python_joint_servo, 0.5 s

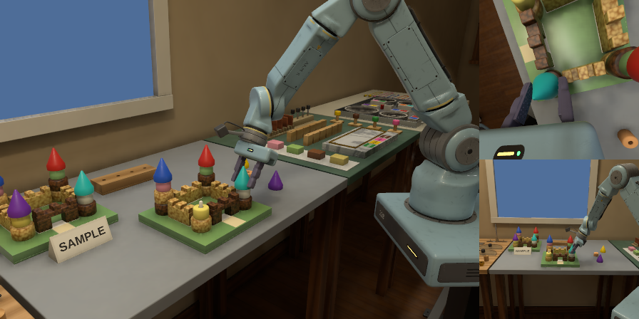R joints -7 31 -18 116 61 40 58, 575 13 89, 37 36 -86, 68 -73 -1, 41. Torso joints 508. Camera 609 892 439, -4 -94 -33, -100 4 1
arm.servo_j([-0.114, 0.544, -0.310, 2.028, 1.068, 0.702, 1.013])
arm.gripper.move(0.041)
torso.move(0.508)

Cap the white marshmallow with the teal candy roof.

arm.servo_j([-0.122, 0.544, -0.319, 2.020, 1.042, 0.707, 1.039])
arm.gripper.move(0.056)
